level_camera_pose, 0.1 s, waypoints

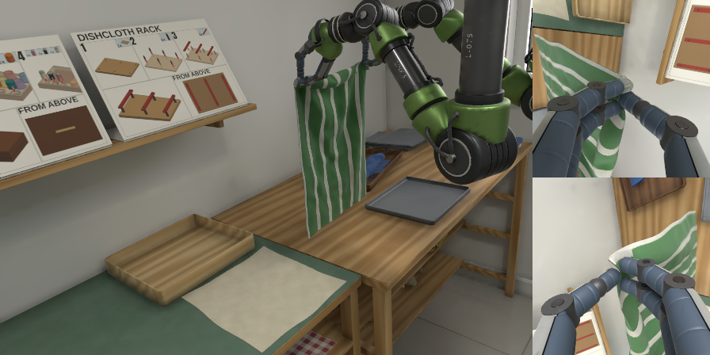R 286 143 1275, -44 75 50, 50 66 -56, 0, tips 0 -9 145, 12 6 147, -12 5 147. L 77 144 1067, -50 74 45, -55 -67 50, 0, tips 0 7 145, 12 -6 146, -12 -5 147. Base. Camera 635, -4 35 94, 99 12 0
R572536569456575550550566444000t500500500i500500500m500500500 L519536517450574545445433550000t500500500i500500500m500500500 B500500500

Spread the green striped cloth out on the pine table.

R571536569456575550550566444000t500523488i500482491m500483491 Lt500479488i500517492m500517492
